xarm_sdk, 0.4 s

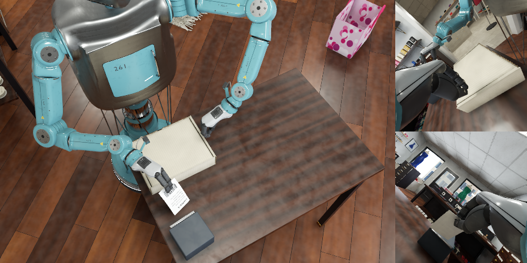R 563 -78 178, 66 23 -71, 67 23 70, 0, tips 15 41 123, 21 52 124, 4 53 124. L 410 162 127, 2 -18 -98, -8 98 -18, 0, tips 14 -41 123, 21 -51 125, 4 -50 125. Base. Camera 1041 -193 1334, -46 23 -86, 48 88 -2
right.set_servo_cartesian([562.8, -78.1, 178.4, 135.6, 0.1, 109.1])
right.set_gripper_position(0)
right.move_thumb(15.4, 40.6, 123.0)
right.move_index(20.7, 51.6, 123.9)
right.move_middle(4.4, 52.6, 124.1)
left.set_servo_cartesian([409.9, 161.5, 127.2, -169.9, 0.2, -175.1])
left.set_gripper_position(0)
left.move_thumb(13.8, -41.3, 123.5)
left.move_index(21.2, -50.6, 125.0)
left.move_middle(3.6, -50.2, 125.1)
base.move(0.0, 0.0, 0.0)

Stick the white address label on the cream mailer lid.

right.set_servo_cartesian([520.2, -73.1, 183.5, 135.7, -0.1, 121.8])
right.move_thumb(16.1, 46.6, 120.6)
right.move_index(20.2, 46.5, 121.9)
right.move_middle(4.5, 50.4, 123.1)
left.set_servo_cartesian([409.8, 161.7, 127.3, -169.9, 0.2, -175.1])
left.move_thumb(15.2, -44.0, 122.4)
left.move_index(20.9, -47.9, 124.3)
left.move_middle(3.8, -49.6, 124.1)
base.move(0.0, 0.2, 0.0)
